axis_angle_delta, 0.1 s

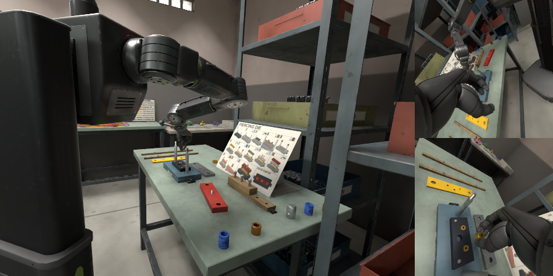R 520 -68 141, 0 -1 -100, 100 2 0, 11, tips 13 26 105, 21 49 106, 5 50 106, -8 35 49, -18 34 44. L 422 261 311, 3 -1 -100, 8 100 -1, 28, tips 13 -19 104, 21 -59 106, 5 -60 106, -8 -34 56, -18 -33 50. Base. Camera -387 -474 372, 94 29 -18, 30 -95 4

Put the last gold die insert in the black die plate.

right position: 0.4 1.6 -4.6; rotation: 0.23 -0.27 0.94 1.2; gripper: 0.0; thumb: 0.1 1.0 -0.2; index: -0.1 -0.6 -0.2; middle: 0.0 -0.5 -0.2; ring: 0.0 -0.1 0.1; little: 0.0 0.0 0.0
left position: 0.0 0.0 0.0; gripper: 2.8; thumb: 0.0 0.0 0.0; index: 0.0 0.0 0.0; middle: 0.0 0.0 0.0; ring: 0.0 -0.1 -0.1; little: 0.1 0.0 -0.1
base: 0.0 0.0 0.0
